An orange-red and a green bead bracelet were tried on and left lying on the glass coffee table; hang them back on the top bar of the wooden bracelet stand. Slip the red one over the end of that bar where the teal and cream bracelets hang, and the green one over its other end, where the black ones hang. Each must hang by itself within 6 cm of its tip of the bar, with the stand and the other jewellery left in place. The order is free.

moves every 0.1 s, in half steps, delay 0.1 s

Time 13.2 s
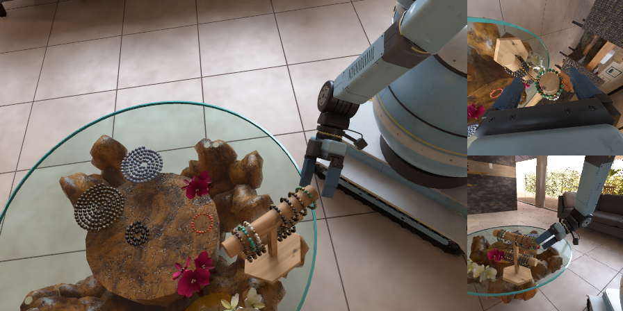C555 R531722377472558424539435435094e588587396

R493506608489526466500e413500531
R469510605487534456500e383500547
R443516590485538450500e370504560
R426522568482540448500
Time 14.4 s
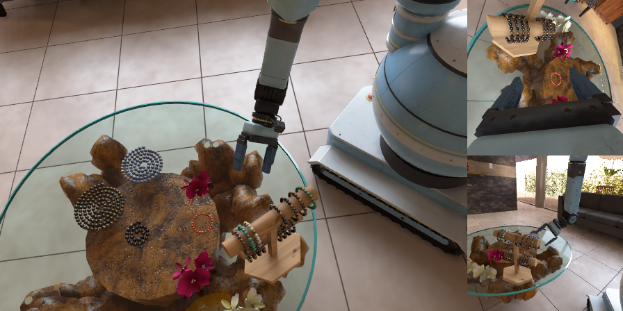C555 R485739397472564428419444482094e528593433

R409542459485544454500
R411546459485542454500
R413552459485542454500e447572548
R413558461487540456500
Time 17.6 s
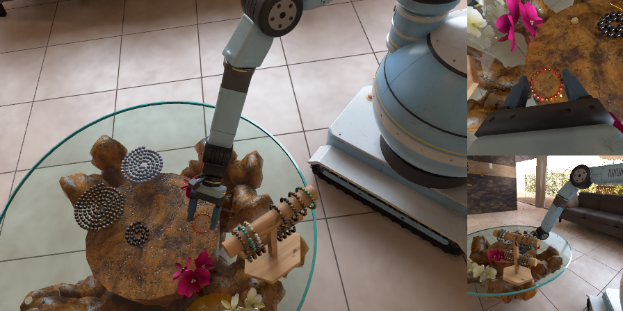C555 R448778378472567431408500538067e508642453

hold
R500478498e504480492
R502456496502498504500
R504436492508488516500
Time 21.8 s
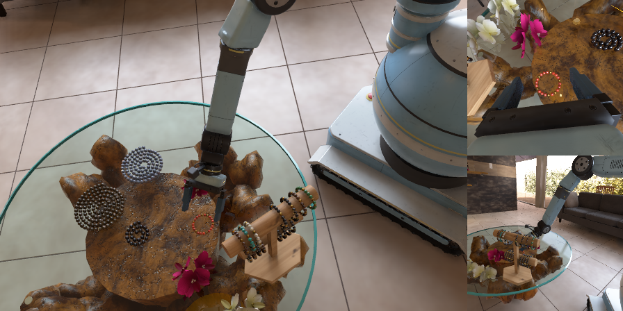C555 R450766380473567431407500536094e507629455

R496514492e504520492
R494530486e506540488
R496542486e504552492
R496542492e504552496
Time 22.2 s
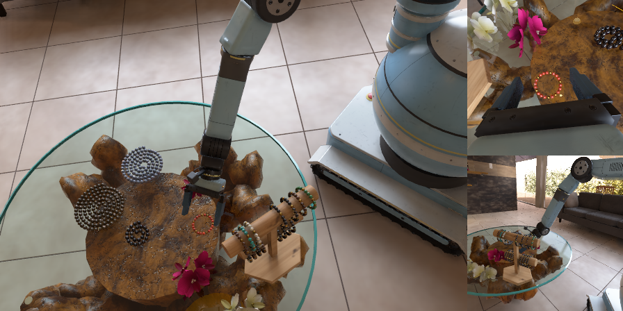C555 R449771378474567431406500535094e508636454

R498538496e504546498
R500526498e502532498
R500512498e502518500
Re500506500
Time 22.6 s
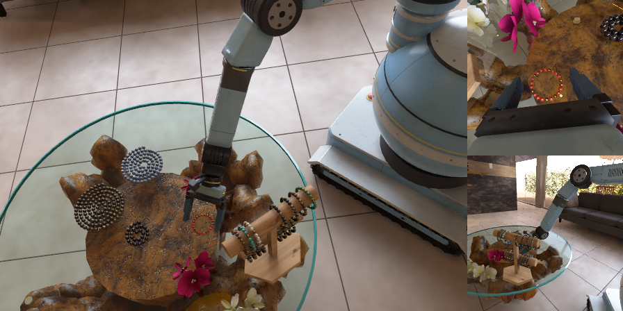C555 R449778377473567431407500536094e508643453

R500498500
hold
R500498500500500500469
hold
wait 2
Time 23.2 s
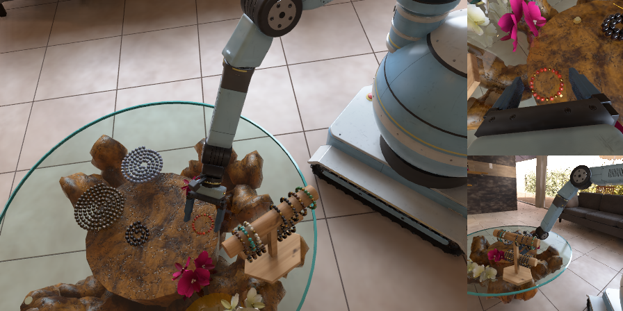C555 R449778377474567431407500535082e508643453

hold
hold
hold
hold
R500476500
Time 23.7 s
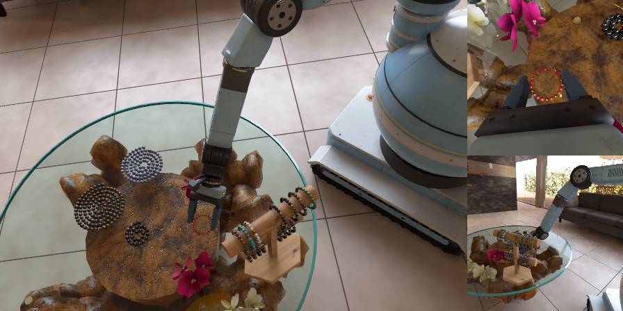C555 R449778377474567431407500536067e508643453

R500452500502498502500
R498432498508490514500
R500420498515478528500e519416461
R500408496521470539500
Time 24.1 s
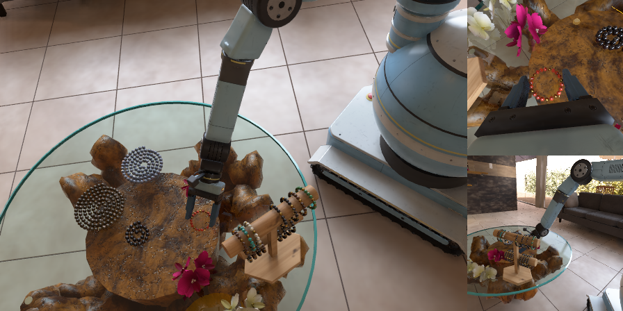C555 R448768377472568432405492530067e509629450

R500404494527464545500
R500406494529462547500
R500410492531460547500
R502414492533460547500
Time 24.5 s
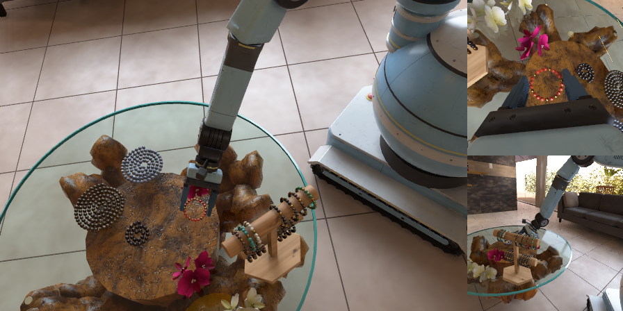C555 R448746376466571438412453495067e520609437

R502416490535460545500
R502420486535458543500
R503422482535456541500
R507426478537456541500
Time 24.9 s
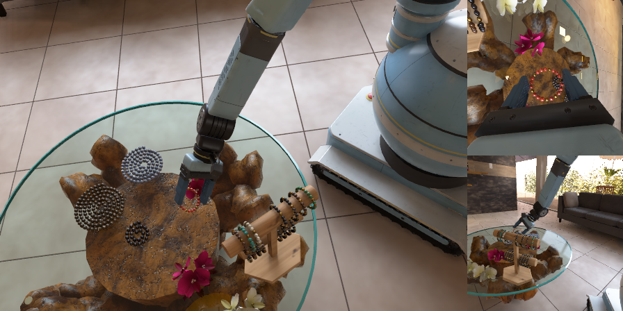C555 R449729373461574445439435456067e534595425

R509428472537456539500
R515434464539456537500
R519440457539456537500e573474452
R524448447539456535500e571484452
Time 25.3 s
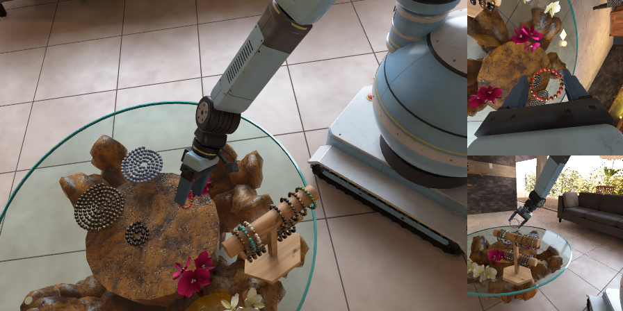C555 R451716367458576451473438426067e549587415

R530458439539454533500e563490460
R534468433541454531500e557496464
R538478429541454529500e557506462
R544490425541454527500e563522454
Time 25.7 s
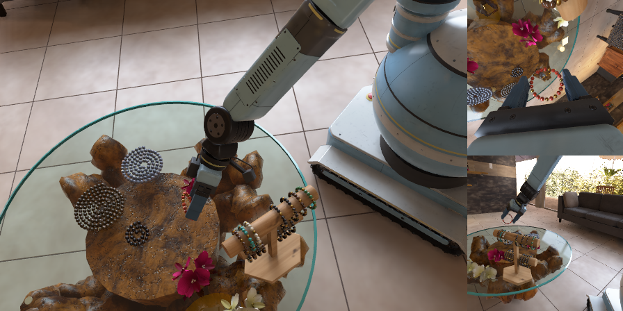C555 R458708354454579459515462409067e562586407

R546498425539454525500e572540446
R546506429535458521500e574550446
R542510439528466515500e565552454
R533512453518478509500e547542467
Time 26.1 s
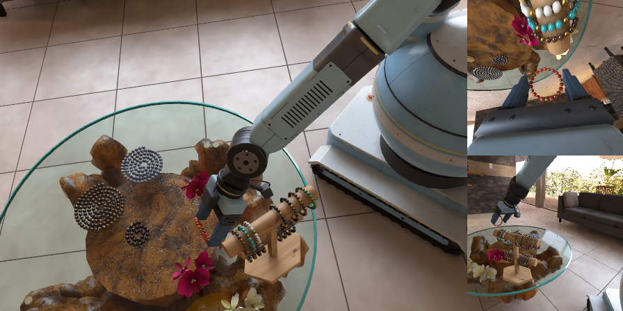C555 R469709337453582467551495414067e577596396

R525512465510488506500
R513506482
R506500494
hold
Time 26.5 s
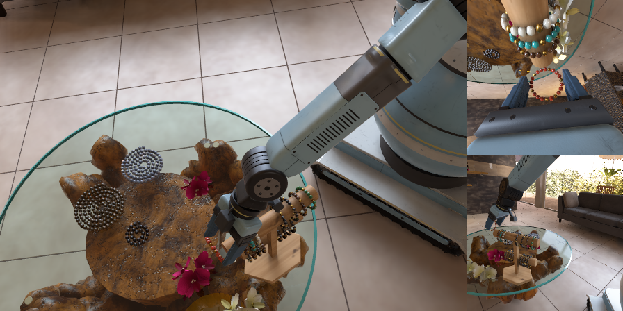C555 R472711333452582468556500417067e582600393

hold
hold
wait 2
R502514502
R502530502
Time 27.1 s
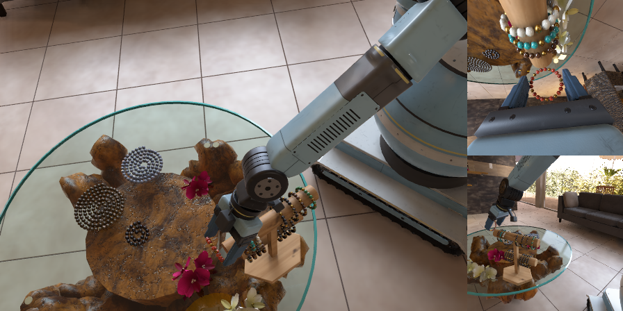C555 R472711333453582468556500417067e581601393

R502540502
R504538502
R508528504
R510516508
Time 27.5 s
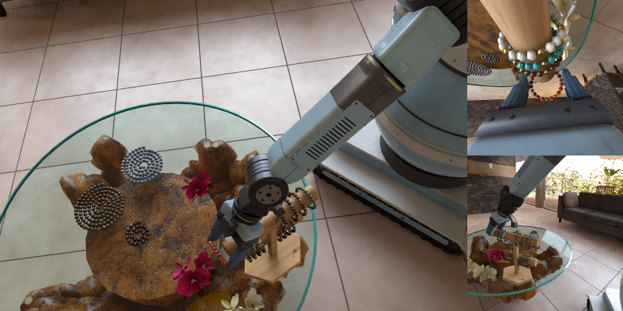C555 R473720333452582468556500417067e579604393

R516506512e498486504
R520500515e500478506
R522498513e498472508
R520500513e494474510
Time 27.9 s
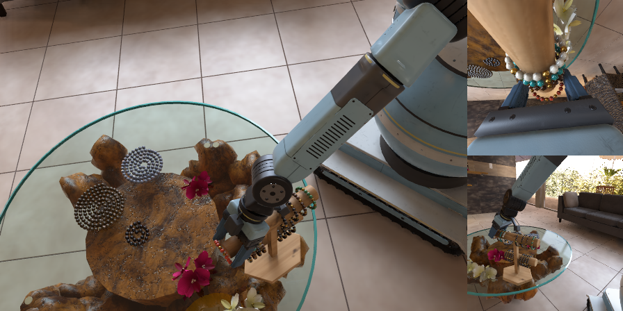C555 R477721336453582468556500417067e578599395

R516498510e494480508
R510498508e496488506
R504498504e498494502
R502498502e500498500
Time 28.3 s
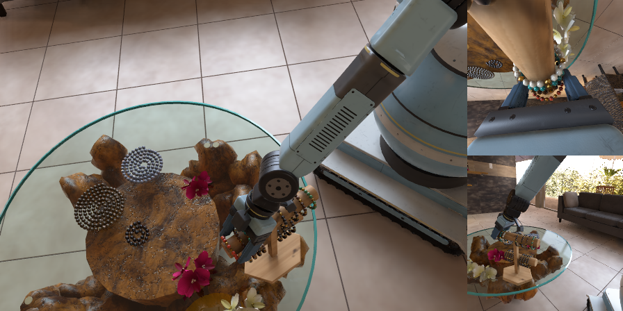C555 R479721338453582468556500417067e577596396

hold
hold
hold
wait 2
R500500500
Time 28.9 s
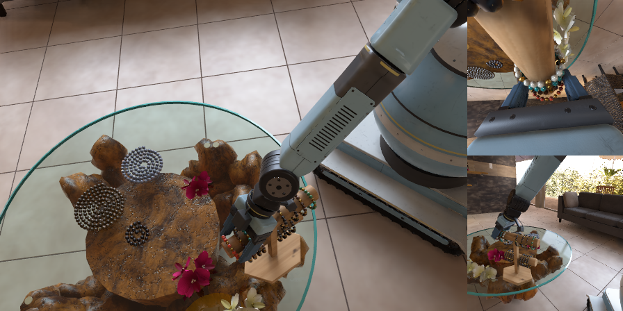C555 R480721338453582468556500417067e577596396

hold
hold
R500500502500500500527
hold
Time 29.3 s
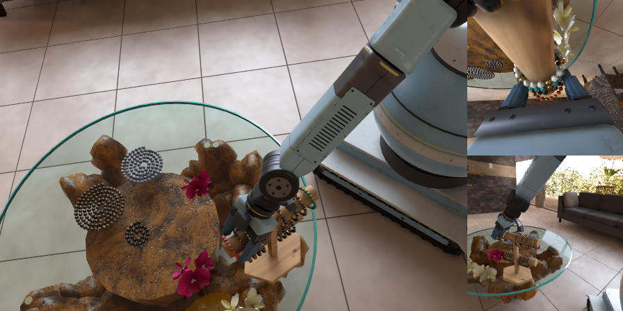C555 R479722338453582468556499417068e577596396

hold
R500498500
hold
hold
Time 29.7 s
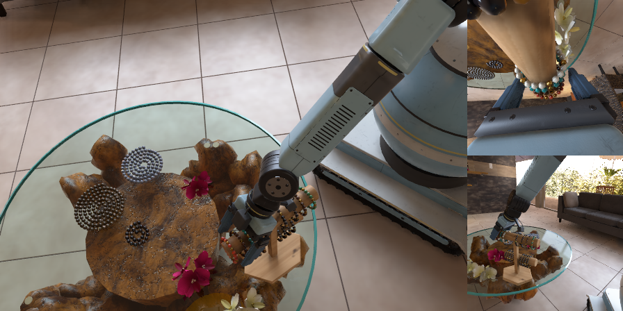C555 R479722338453582468556500417094e576596396

hold
hold
hold
hold
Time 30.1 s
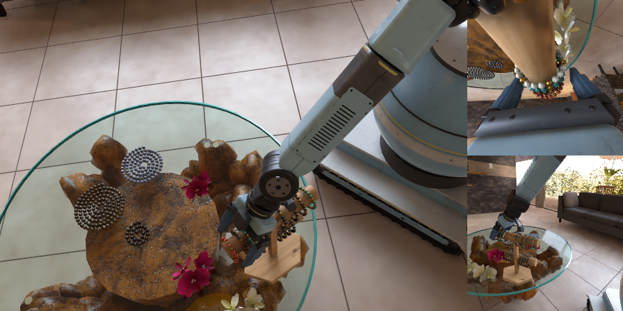C555 R479722338453582468556500417094e576596396

R500482500
R500464502
R504444504
R508430506e538460501
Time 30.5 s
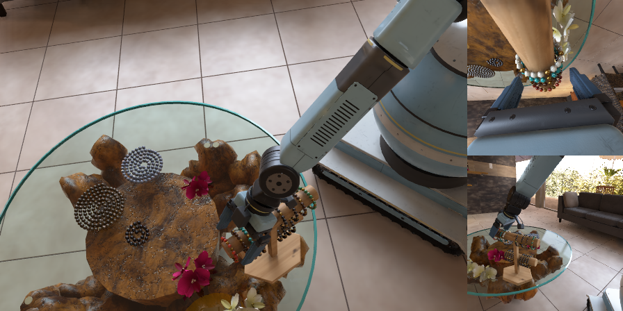C555 R480715338453582468556500417094e579592397

R514416508e546450505
R520414513e546444509
R520422515e540446513
R522436515e536454513
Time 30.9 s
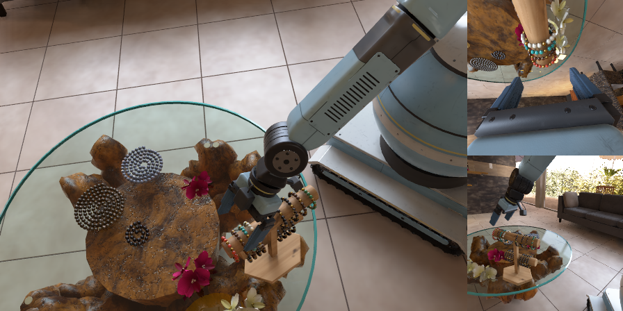C555 R484696341453582467556499417094e588580399

R518454513
R514468510
R508484506
hold
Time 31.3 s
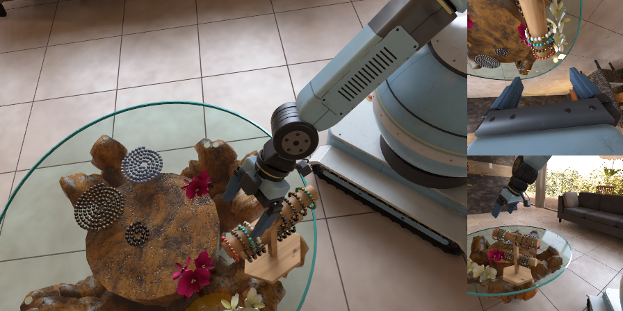C555 R487691343453582468556500417094e593574401

hold
hold
hold
hold
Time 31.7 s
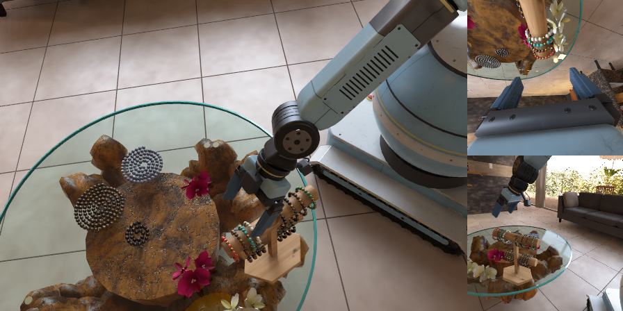C555 R487691343453582468556500417094e593574401

hold
hold
hold
hold
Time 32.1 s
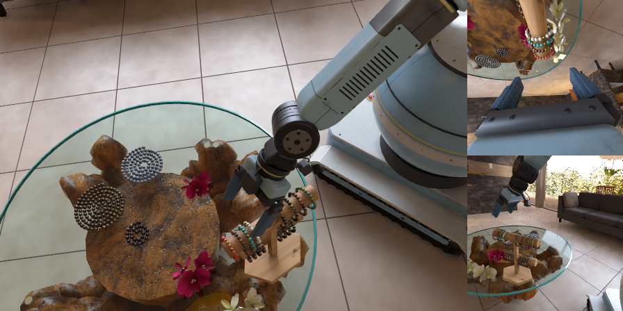C555 R487691343453582468556500417094e593574401

done
